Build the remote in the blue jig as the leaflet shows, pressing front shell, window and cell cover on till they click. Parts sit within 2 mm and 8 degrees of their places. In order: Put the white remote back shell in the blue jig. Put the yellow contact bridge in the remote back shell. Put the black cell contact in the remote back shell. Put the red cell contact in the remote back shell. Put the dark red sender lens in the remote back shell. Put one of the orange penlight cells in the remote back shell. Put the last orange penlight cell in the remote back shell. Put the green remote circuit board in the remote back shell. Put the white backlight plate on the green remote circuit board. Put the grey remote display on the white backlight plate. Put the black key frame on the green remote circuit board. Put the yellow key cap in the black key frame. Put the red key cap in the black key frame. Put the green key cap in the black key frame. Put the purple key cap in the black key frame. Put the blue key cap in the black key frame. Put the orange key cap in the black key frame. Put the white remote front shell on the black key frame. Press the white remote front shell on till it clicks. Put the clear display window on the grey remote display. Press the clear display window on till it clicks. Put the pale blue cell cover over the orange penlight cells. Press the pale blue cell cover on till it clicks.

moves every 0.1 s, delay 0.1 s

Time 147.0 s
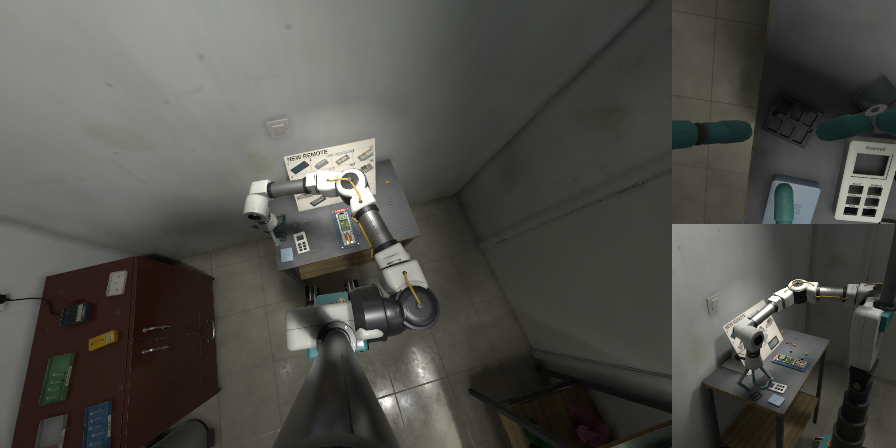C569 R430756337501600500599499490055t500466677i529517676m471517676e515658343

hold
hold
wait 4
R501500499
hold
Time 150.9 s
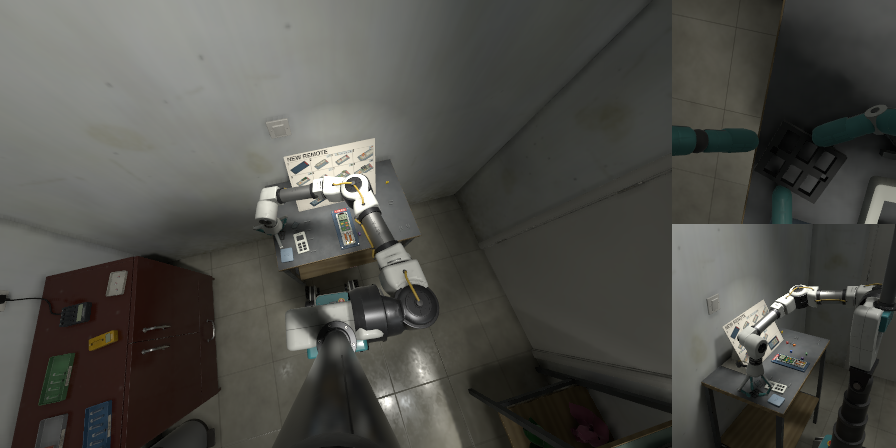C569 R428767339490599501599510492046t500473667i527514668m473514668e519667343

R556482509499524499500i492499497m508499498
R571489512499530499500m509499497
R579494513499534499500i491499497e568484511
R582497514499535499500m510499497e570484507
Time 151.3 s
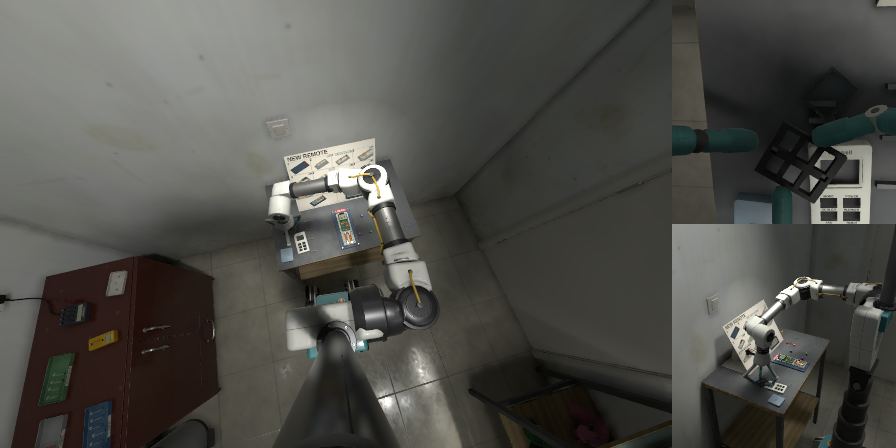C569 R445762342491600503594510468046t500473667i527514668m473514668e533660348

R582498514500536499500i490499497m511499497
R582499514500536499500i489499497
R582499514500536499500m512498497
R583499514500536499500i488499496m513498496
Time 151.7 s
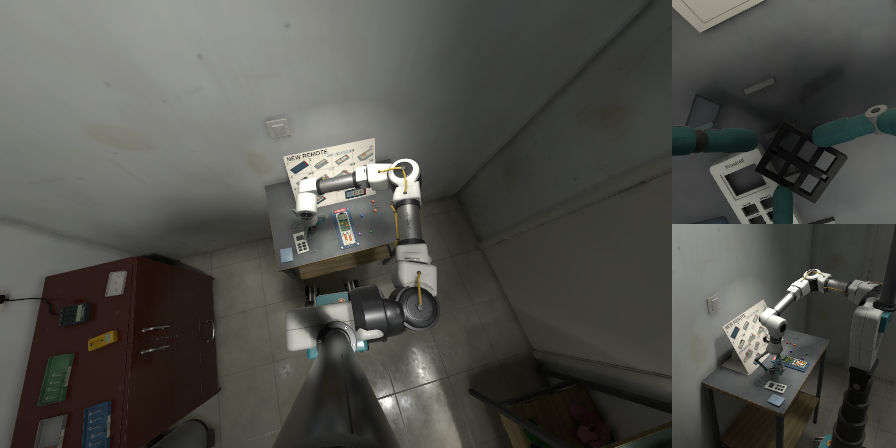C569 R475761348493600507571510430046t500473667i527514668m473515668e562654348

R581499513500535499500
R576499513501533500500i487499496m514498495e567492480
R567500511501530500500i486499496
R556503509501525500500m515497495
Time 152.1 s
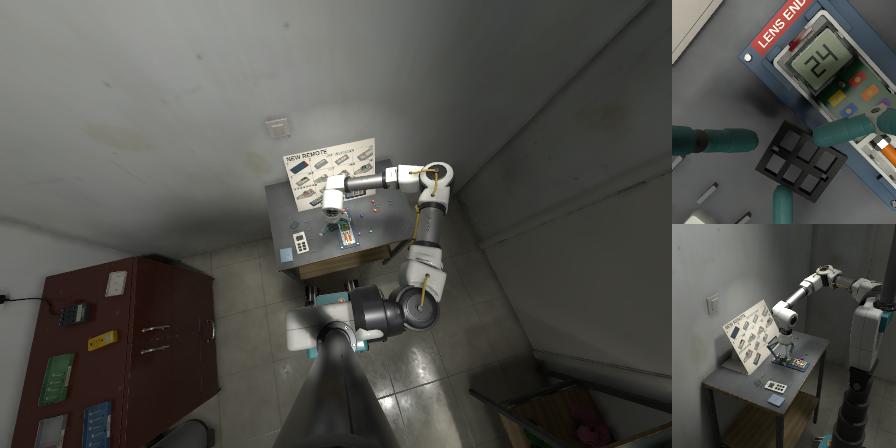C569 R497761352495599509544510411046t500473667i527514668m473515668e579652344

R541506506500518500500i485498495
R524509503500511499500i484498495m516497495
R511509501m516497494
Ri483497494m517497494
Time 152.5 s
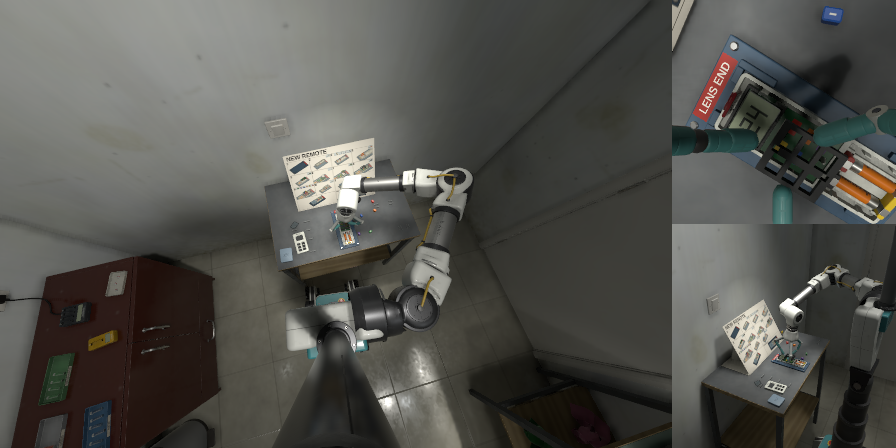C569 R510764354497599510525511404046t500473667i527515669m473514669e591653339

Ri482497493
Rm517497493
Ri481497493m518497493
Ri480496492
Rm519497492
Ri479496491
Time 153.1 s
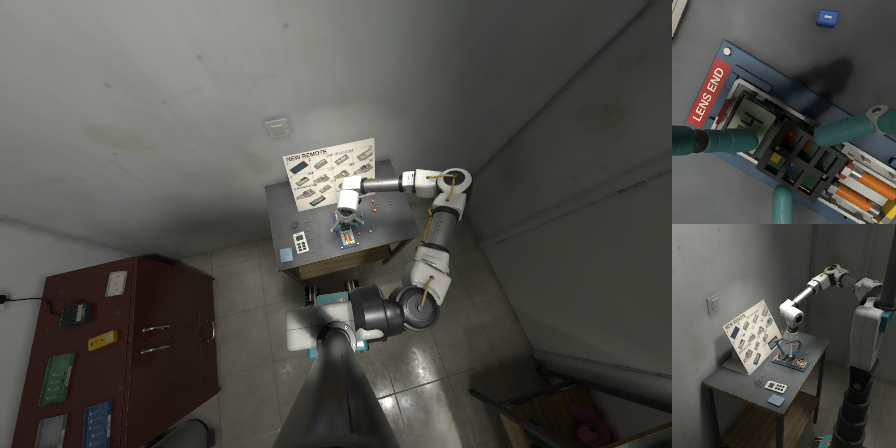C569 R510764354498599510525510404046t500473667i527515669m473514668e591653339

Rm520497492
R498499499i478496490m520497491
Rm521497491
Ri477495490
Rm522497490
Ri476495489
Rm523497490
Ri475495488
Ri474495488m524497489
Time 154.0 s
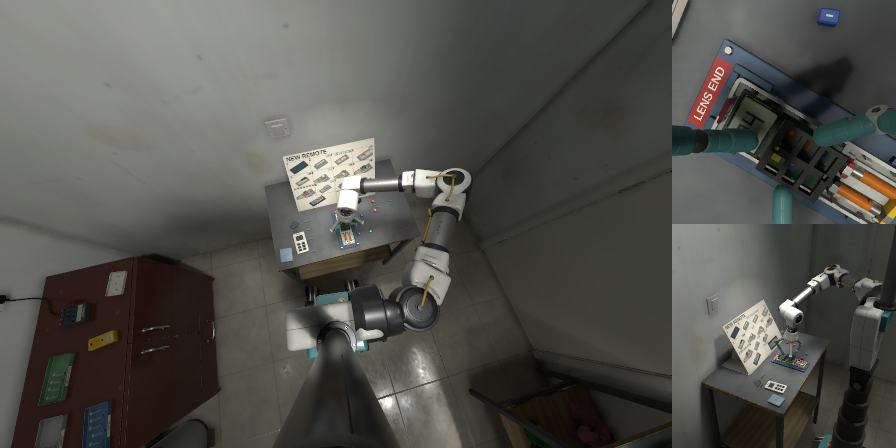C569 R510764354498599510525510404046t500473667i527515668m473514668e591653339

R499500499
R499502499500499500500
R499504499i473495487m525496488
R499505499
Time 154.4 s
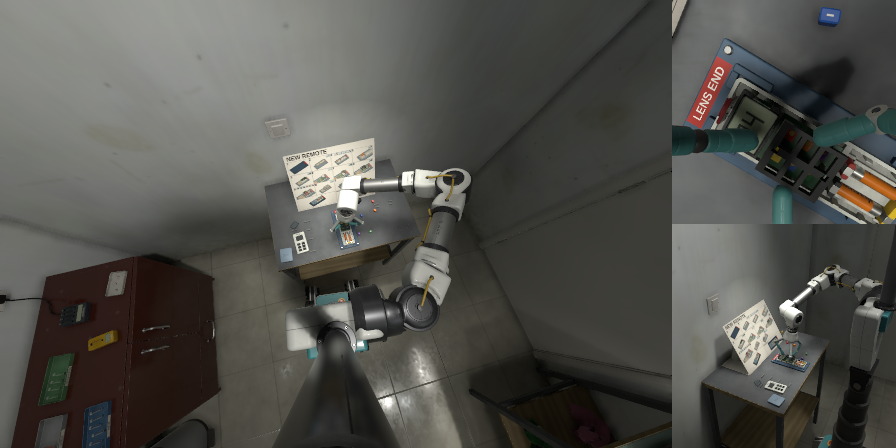C569 R510765354498599510525510404046t500473667i527515668m473514668e591653339

R499504499i472494486m526496487
R499503499
R499502499i471494486m527496487
hold
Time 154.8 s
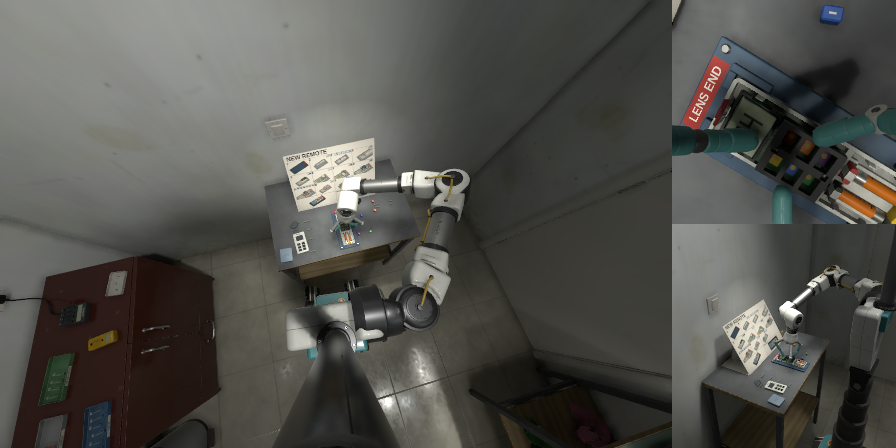C569 R510767354498599510525510404046t500473667i527514668m473514668e591654339

R500501499i470494486m528496486
hold
Ri469494485
R499499499m529496485
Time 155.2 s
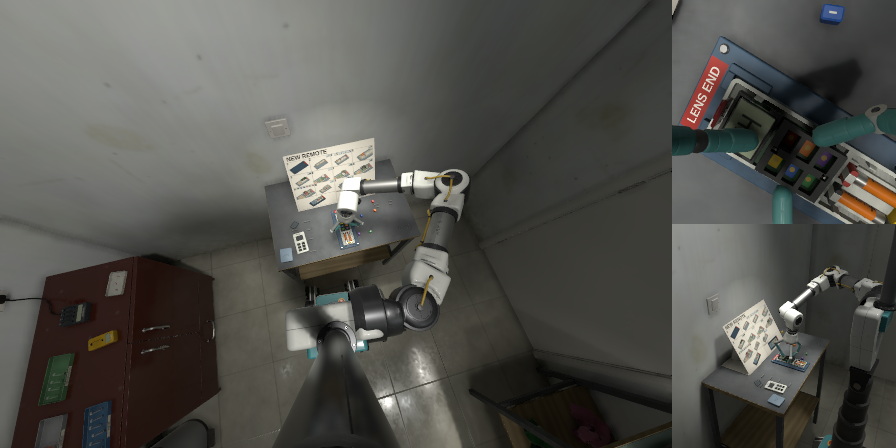C569 R510767354497599510525510404046t500473667i527514668m473514668e591655339

Ri468494485
Ri468494484
Rt500495505i470496490m528498490
R499498498t500494509i470498497m528499497
Ri471499498m528499498
R499497498t500497505i472499496m528498497
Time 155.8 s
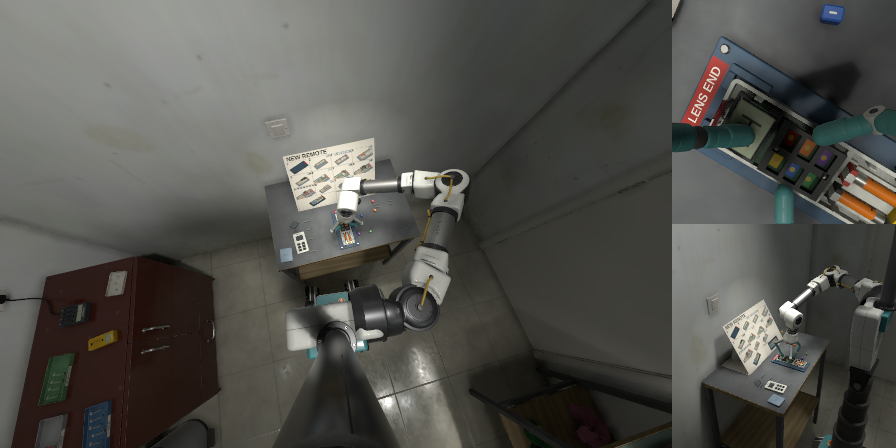C569 R510767354497599510525511404049t500469673i526515674m473516673e591655339

R499498499t500497503i473498494m527498494
R500498499i473499493
R500497499t500498501i473499492m525499492
Rt500499500i474499491
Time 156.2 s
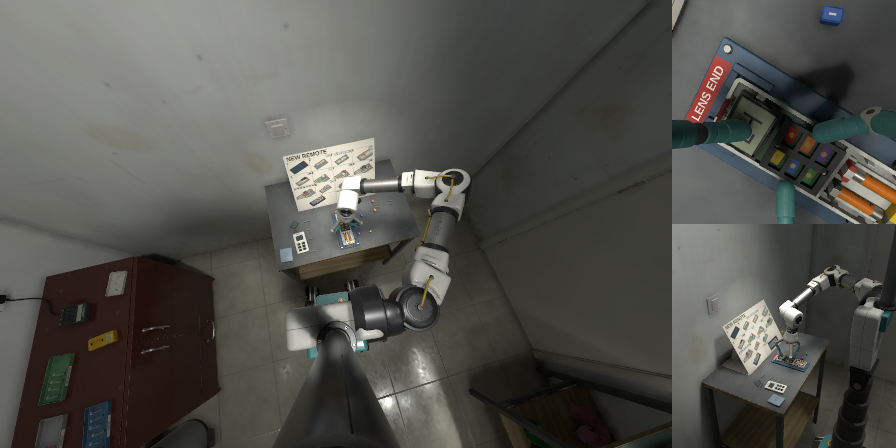C569 R510766354498599510525510404052t500466677i526516678m474517677e591654339

Rt500501499i475498491m524498491
Ri476498490
Ri477498490m523498491
hold
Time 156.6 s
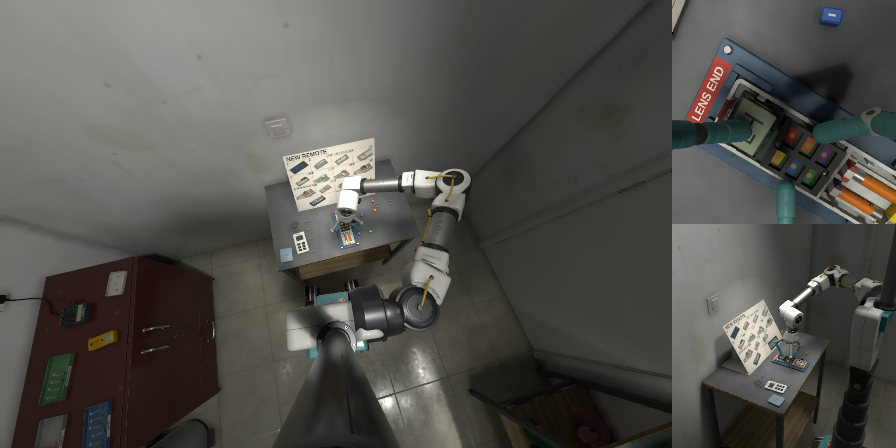C569 R510765354498599510525510404051t500466677i526517678m474517677e591654339

Ri478499490m522498491
Ri479499490m522498490
R499498498t500497508i480500501m520499501
R499497498t500497509i481501504m520500503
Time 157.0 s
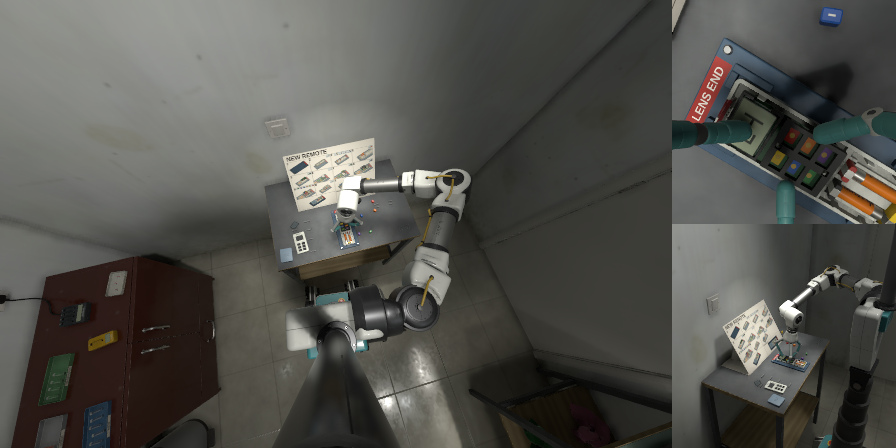C569 R510765354498599510525510404052t500466677i526517677m473517677e591654339

Ri482501504m518500503
R500500499t500498503i483501501m517500501
R500500499i484500499m515500499
Ri485500498m514500498
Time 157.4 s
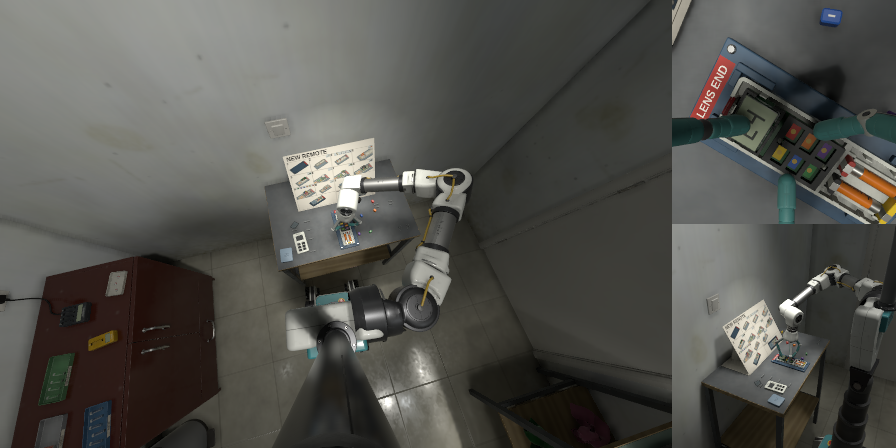C569 R510764355497599510525510404054t500463686i526519686m475517686e591653339

Rt500500499i487500498m512500498
Ri488500497m511501497
Ri489500497m510501497
Ri491500497m508501497
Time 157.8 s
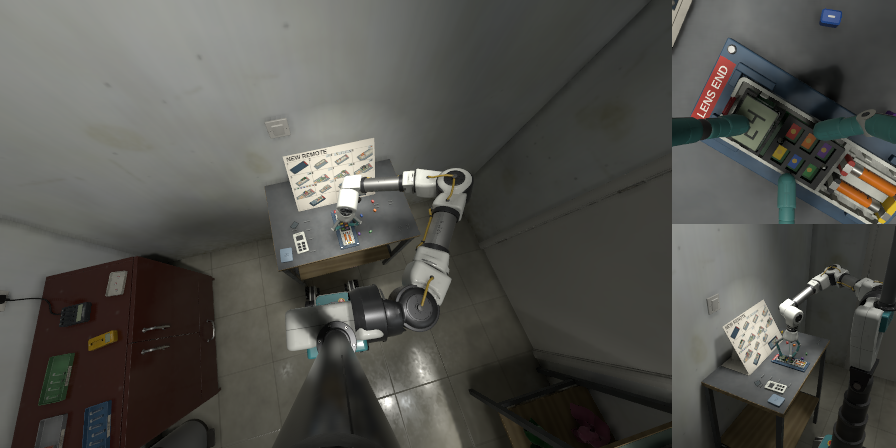C569 R510763355497599510525510404054t500463685i526518686m474518686e591653339

Ri492500497m507501497
Ri493500498m506501498
Ri495500498m505501498
R500500498i496500499m504502499
R500499498i497500499m503502499
R500497498i499500499m502502500
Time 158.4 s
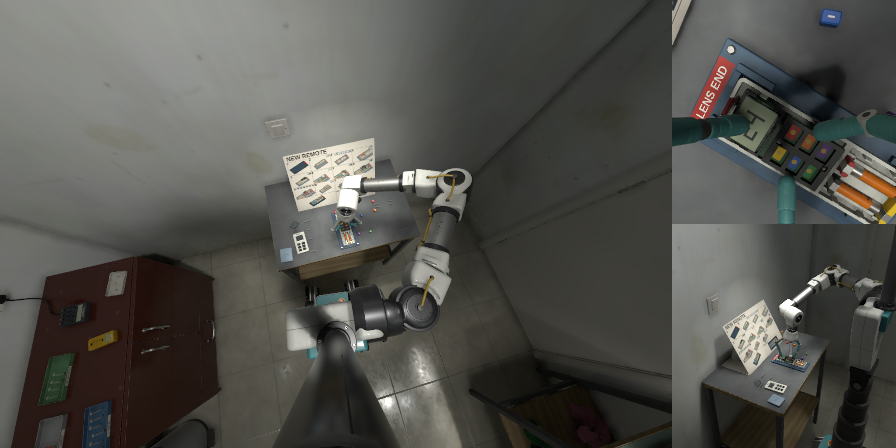C569 R510764354497599510525510404054t500463685i526518684m474518684e591653339

R500494498i500501499m501502500
R499490499i501501500m500501500
R499486499i502500500m498500500
R499485499i504500501m496500500
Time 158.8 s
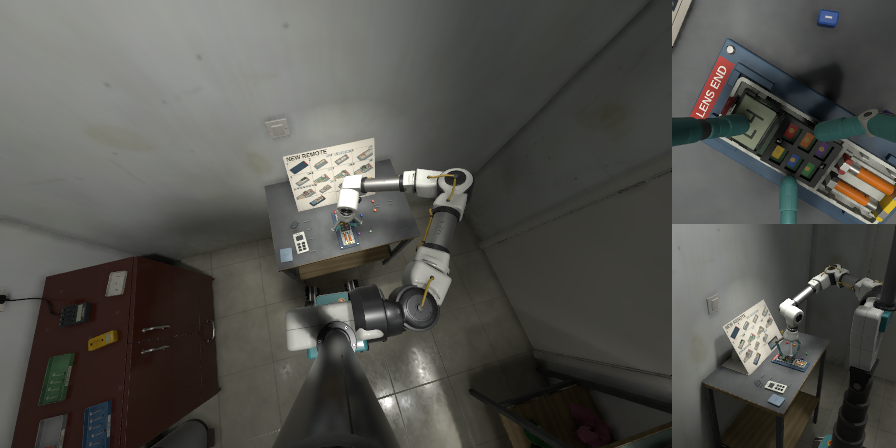C569 R510762354497599510525510404055t500463685i526519684m474520684e592652339

R499488499i505500501m495499501
R499492499i504500501
hold
Rm499500500
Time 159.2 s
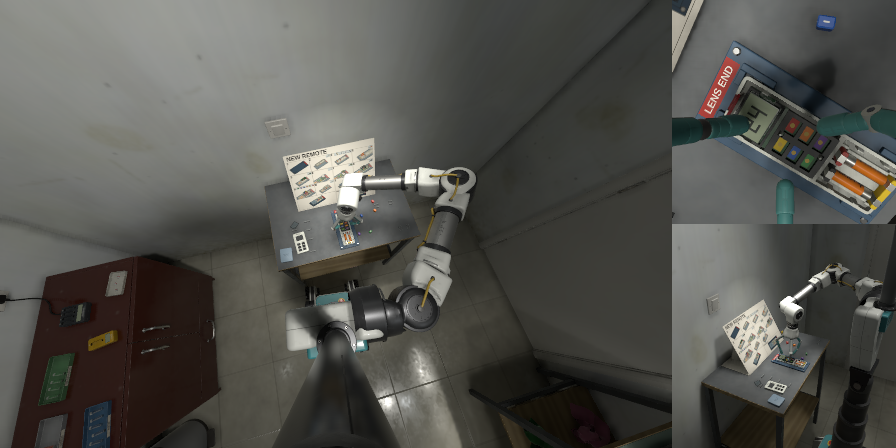C569 R510759354498599510525510404060t500463685i531518685m469519685e593651338

hold
hold
R506499505500504501500t500505487i496498487m504498487e506499496
R515498512500509501500t500511482i491495482m509495482e514498492
R530497525500517502500t500512486i491495486m509494486e526498485
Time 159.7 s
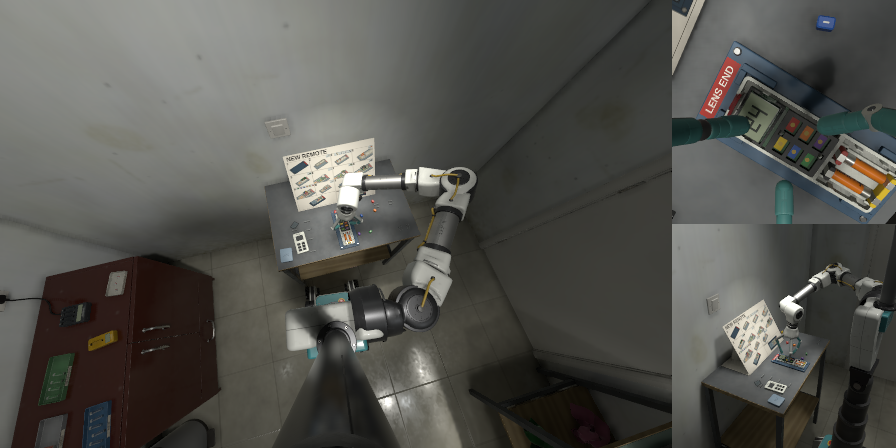C569 R511758354497599510525510404057t500465681i530517681m470517681e593650338

R545497536500524502500t500510495i492495495m508495495
R556496545499530503500m505497499
R562496549499533503500t500505500i495497500m505497500
R564496551499535504500t500501500i499500500m501500500
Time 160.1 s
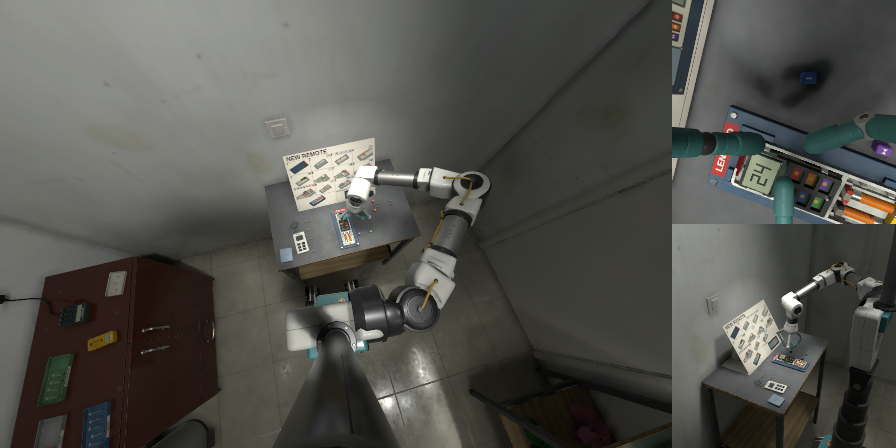C569 R523757364497599510502510401030t500479667i519511668m481511668e602650332

R565496551499535503500t500503498i496498498m504498498e527503478
R565495552500536503500t500502500i498499500m502499500
R565495552500535503500t500502500i498499499m502499499
R565496552500535503500t500503499i497498499m503498499
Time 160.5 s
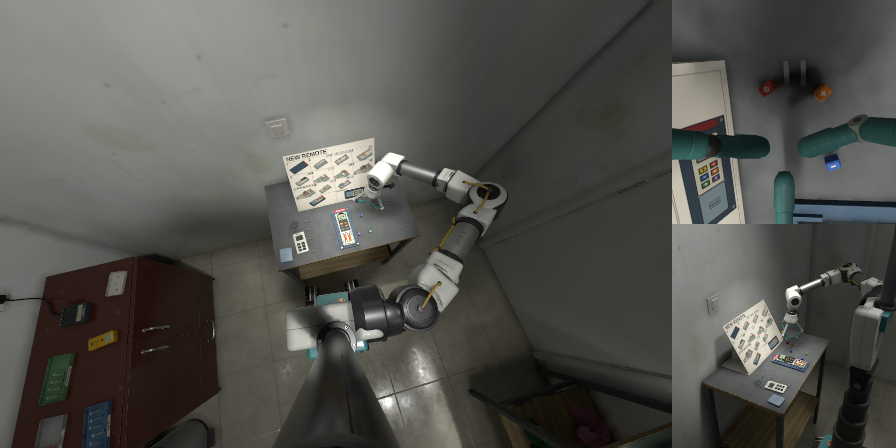C569 R543757381497600509464508407022t500482666i515509667m485509667e611652325

R564496553499535503500t500501500i499499500m501499500
R556495554498534502500t500500501i501500501m499500501
R544496555497532501500
R525497553495526500500
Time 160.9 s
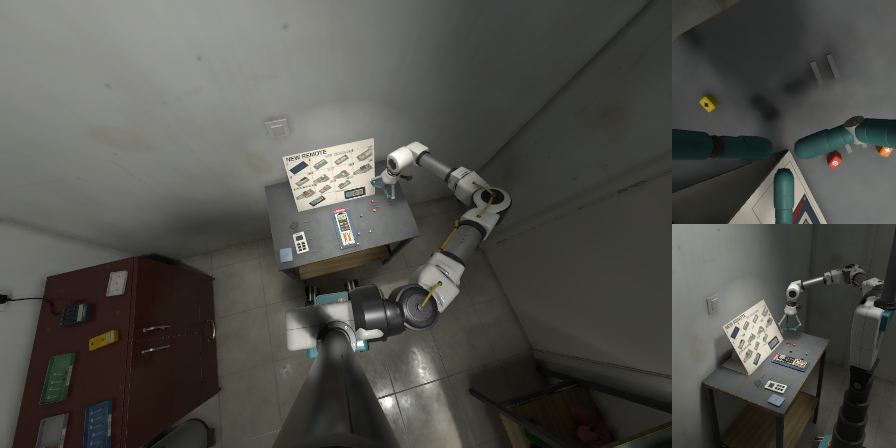C569 R563757399497600509431504428019t500484667i514508667m486508667e613654323

R508497547493521499500
R498498536494514499500
R494497524496509498500
R496498512
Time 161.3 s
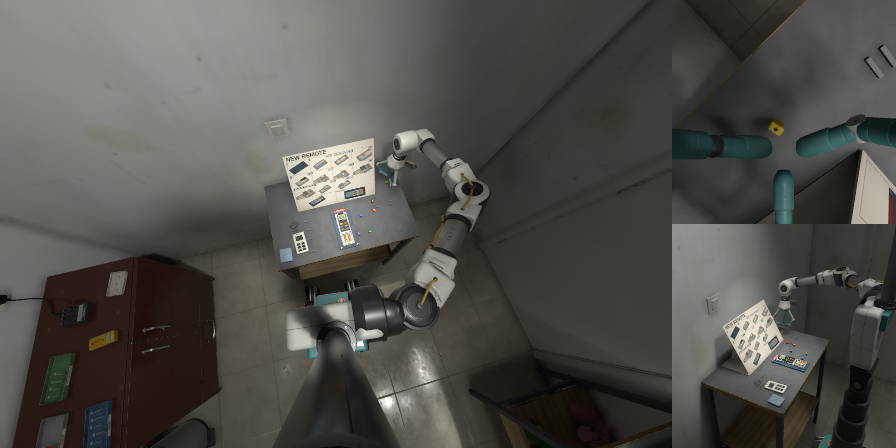C569 R569756415499600501414499449021t500484667i515508667m485508667e599658334

hold
R499498501500501500500
hold
hold
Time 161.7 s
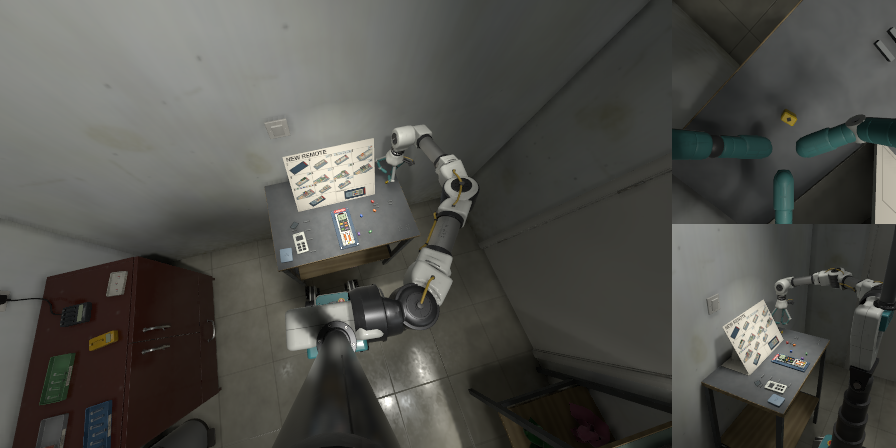C569 R569756417500600500413500451021t500484667i515508667m485508667e597658335

hold
R500507498
R502517496500501499500
R504528495
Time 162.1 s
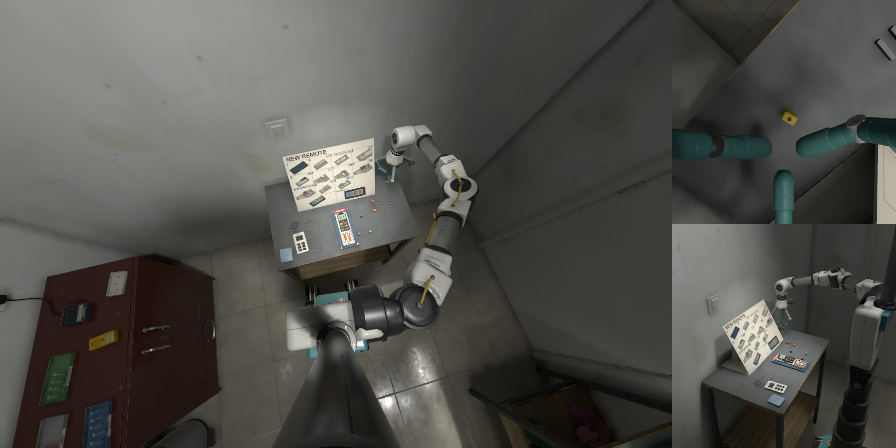C569 R569757417499600500413499452021t500484667i515508667m485508667e597659335

R506534495500502500500
R505531495
R503526496501501500500
R501517497
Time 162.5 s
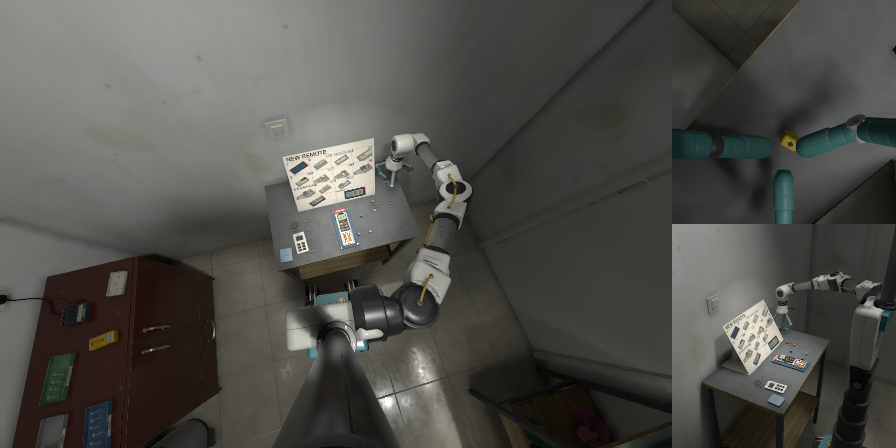C569 R571768416500600500412499453021t500484667i515508667m485508667e596664335

R500511498
hold
R499502498
hold
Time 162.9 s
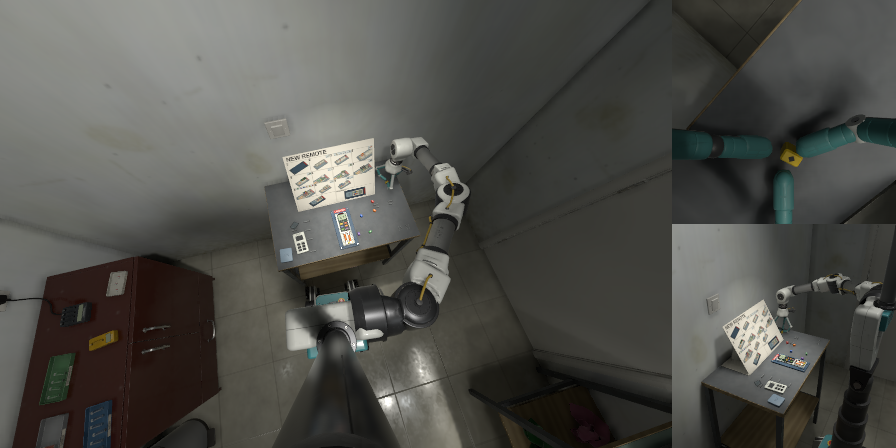C569 R571772416500600500412500453021t500484667i515508667m485508667e595666335

hold
hold
Rt500503500i498499500m502499500
Rt500505500i496498500m504498500
Rt500505500i496498500m504498500
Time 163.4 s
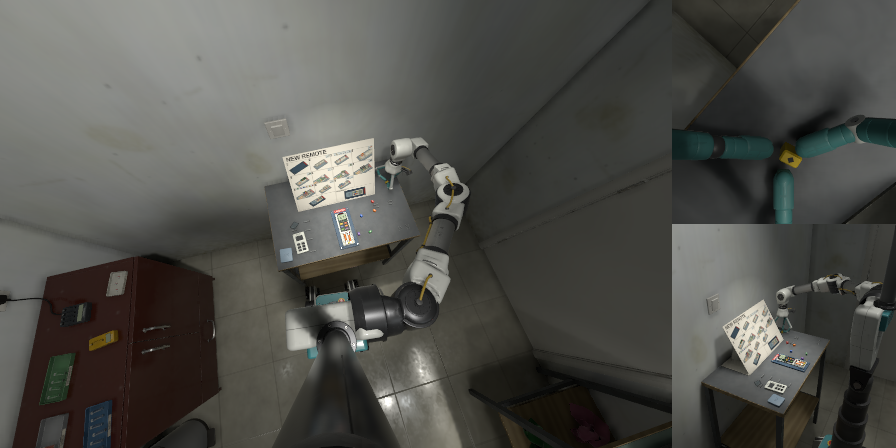C569 R571772416500600500412500453016t500487667i513507667m487507667e595667335

Rt500504500i496498500m504498500
Rt500501499i498499499m502499499
Rt500502499i497499499m503499499
Rt500502499i497499499m503499499
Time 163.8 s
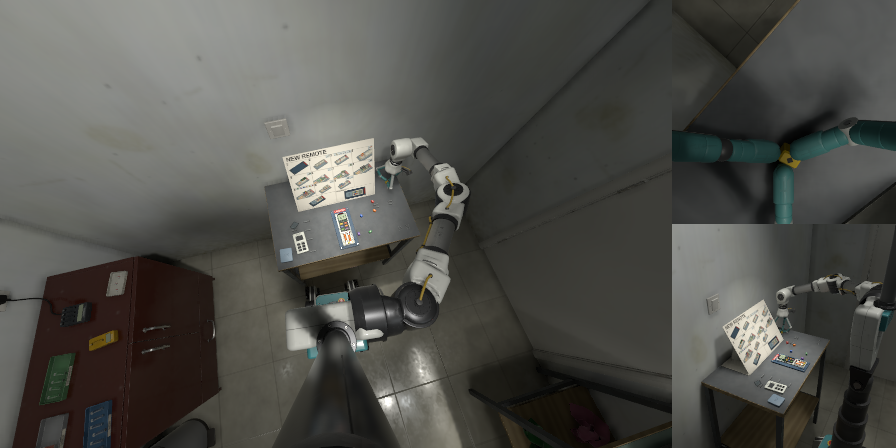C569 R571772416500600500412500453010t500490667i510506667m490506667e595667335

Rm503499499
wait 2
R498492498e500496501
R498484498e501490502
R499475497500499500500e506487498
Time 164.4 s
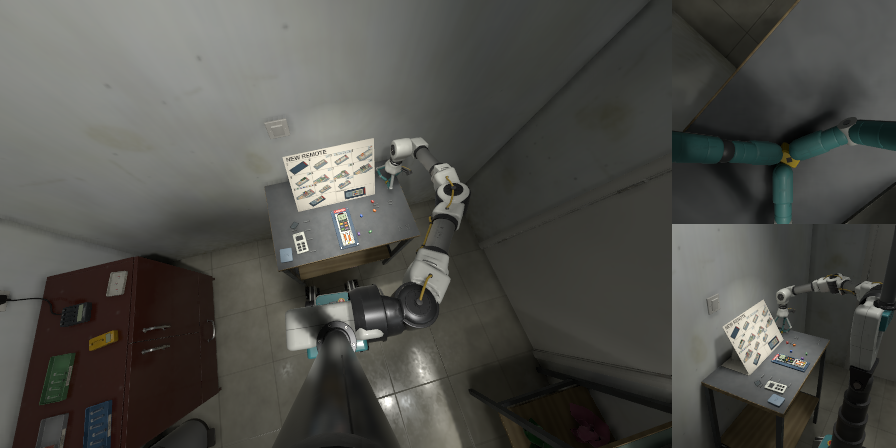C569 R571772416500600500412500453008t500492666i510505667m490505667e595666335

R501470493500496500500e511485495
R505472475500483500500
R507478456500468500500
R499486443500454500500
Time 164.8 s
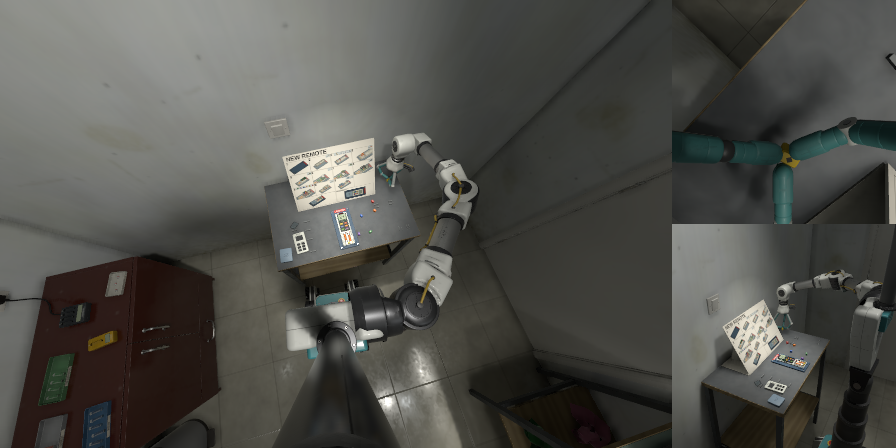C569 R571763413500600500414500448008t500492666i510505667m490505667e600660333

R485492440500445500500
R467496444499440500500
R453497450499438499500e508495493
R444498454499438499500e498496502
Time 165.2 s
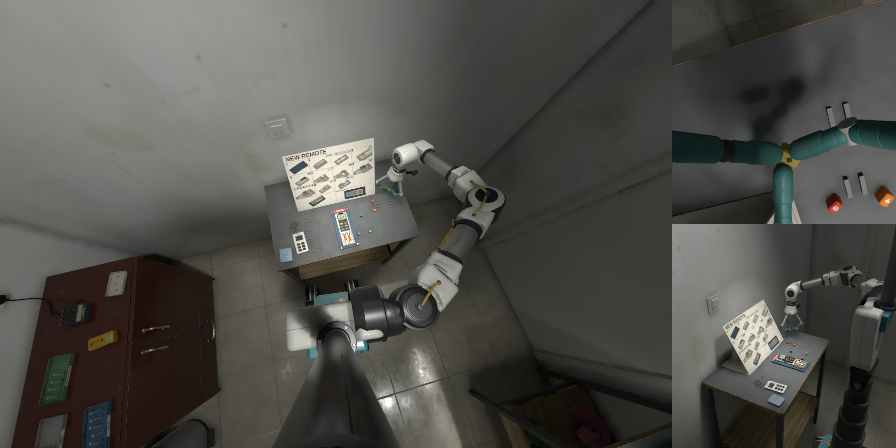C569 R568760396500600501454501411008t500492666i510505667m490505667e612655324

R440499456499438500500e491496508
R439499457499438500500
R438499458499437500500
R438499458500437500500
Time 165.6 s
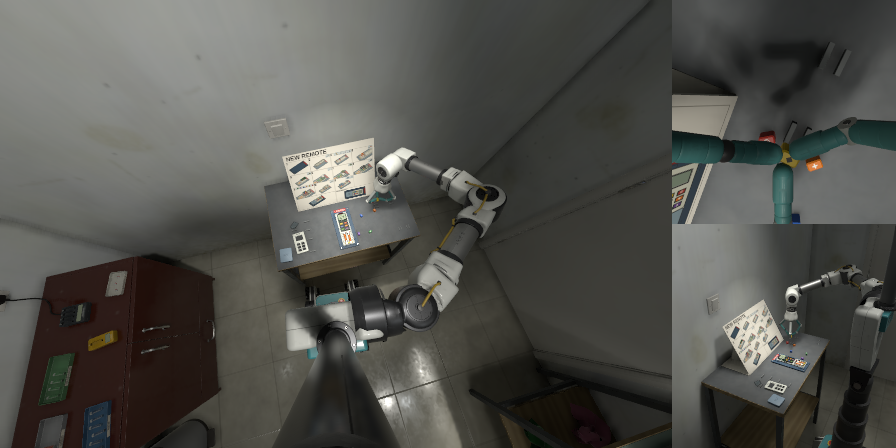C569 R548760381500600500530500405008t500492666i510505667m490505667e609653327

R438499458500437500500
R438499457499438500500e474500519
R439499458499439500500e469499521
R441498460499441500500e467499521
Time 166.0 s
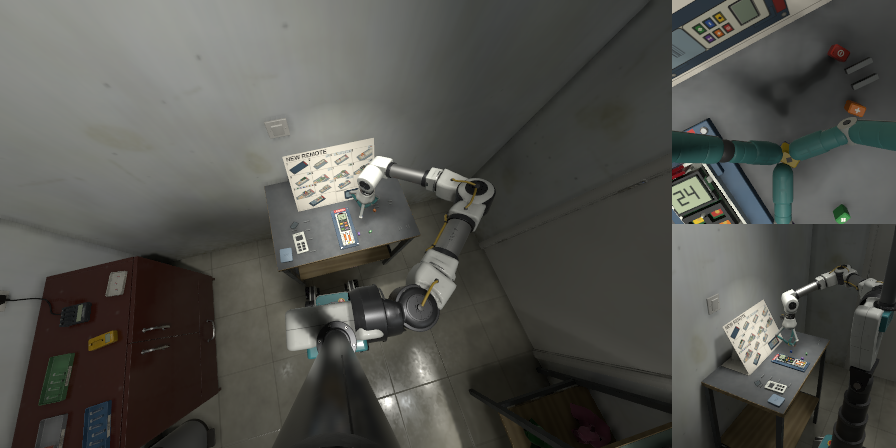C569 R531760369500600501579500439008t500492666i510505667m490505667e603654331

R446499463500445500500e468499519
R454499468500453500500
R462500474500462501500
R474502481499473501500
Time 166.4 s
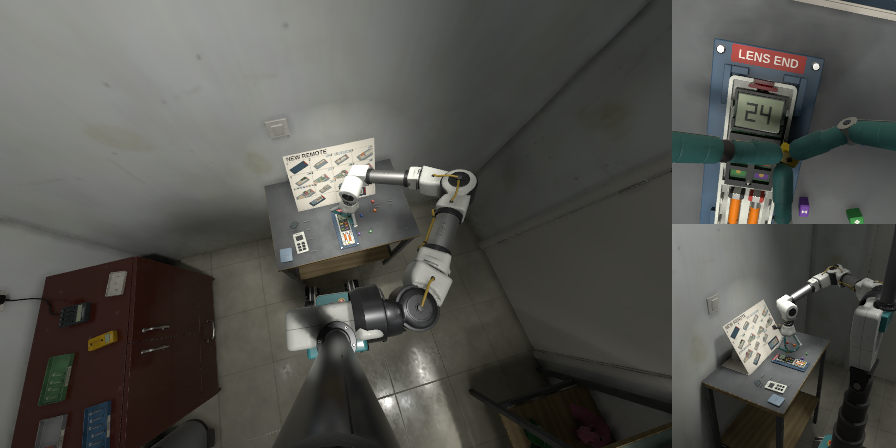C569 R514760358501600501600499496008t500492666i510505667m490505667e592653338

R484504488500483501500
R492504493
R496502497
R498500498500499500500
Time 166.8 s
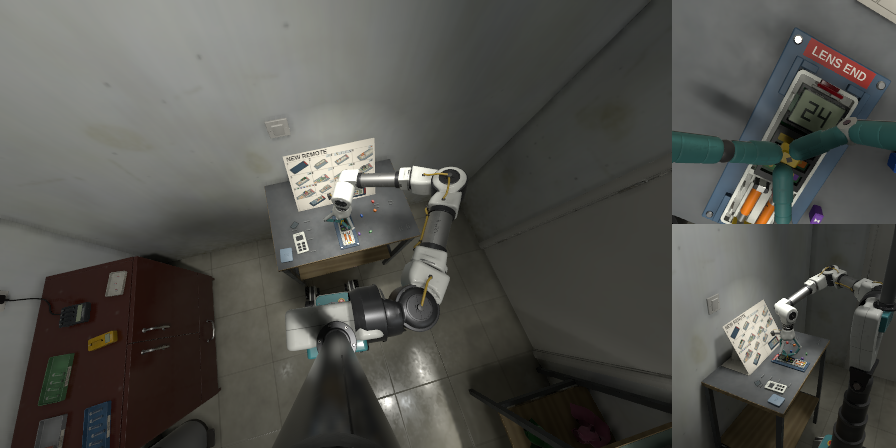C569 R507761353500600500598500521008t500492666i510505667m490505667e588654340

hold
hold
R499501499500502500500
R499503499500504500500
R499504499
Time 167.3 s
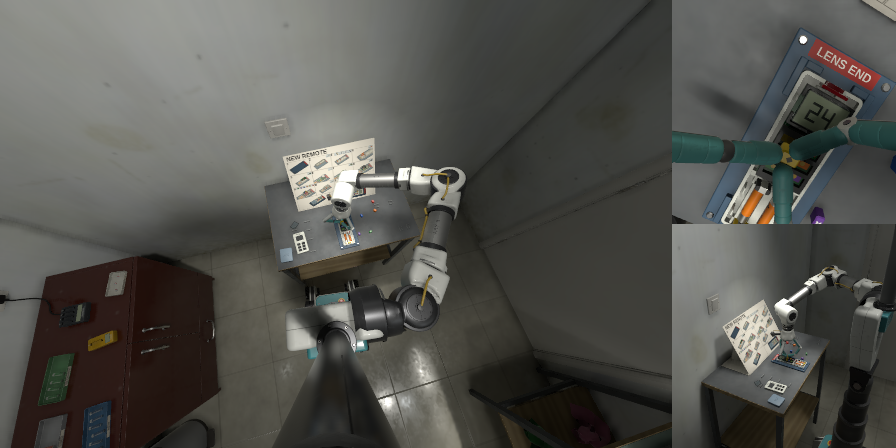C569 R507762353500600500598500521008t500492666i510505667m490505667e588654341

R499504499
R499504499
R499505499
R500505499
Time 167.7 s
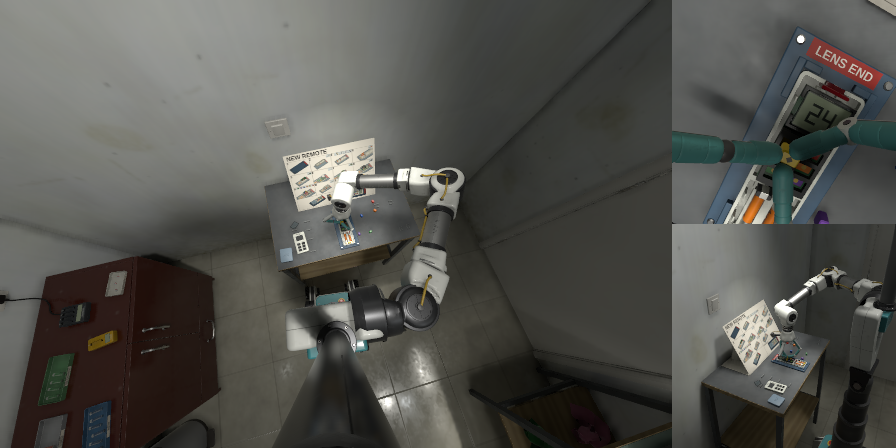C569 R507763353500600500598500519008t500492666i510505667m490505667e587655341

R500505499
R499504499
R499504499
hold
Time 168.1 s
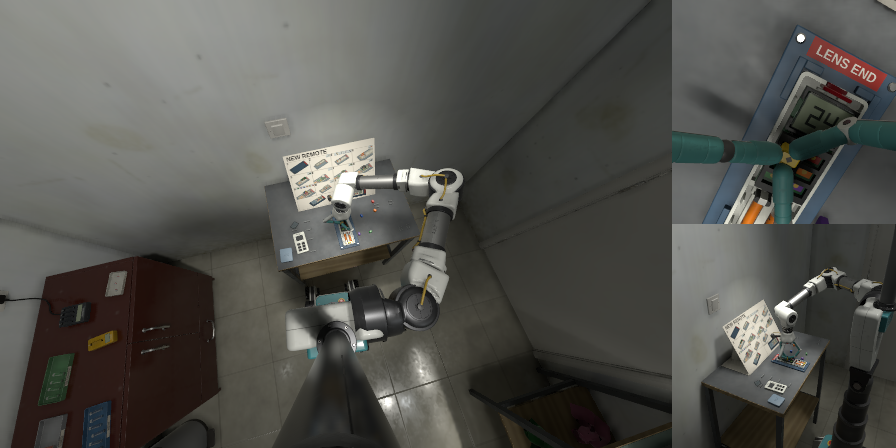C569 R507765353500600500598500518008t500492666i510505667m490505667e587656341

hold
hold
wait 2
R499498499t500497500i499500499m501500499
R499496499t500495501i501501500m499502500
